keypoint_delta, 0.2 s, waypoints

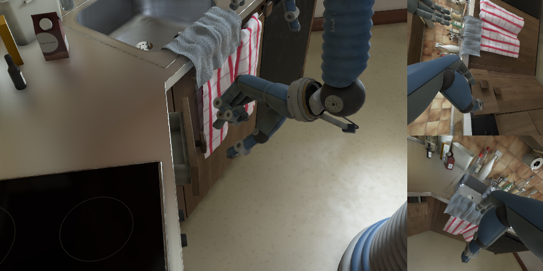R 142 601 994, 0 100 0, -76 0 65, 154, tips 26 -17 196, 37 167 199, 7 168 200, -22 168 194. L 33 748 688, -67 73 -16, 32 8 -95, 40, tips 27 -28 198, 27 -119 199, 11 -70 119, -18 -65 105. Camera 1637, -2 74 68, 100 3 0

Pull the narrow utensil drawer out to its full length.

R499500500501500500501500500 L521565534464467503479472517t500503500i500495501m500500502r500499502
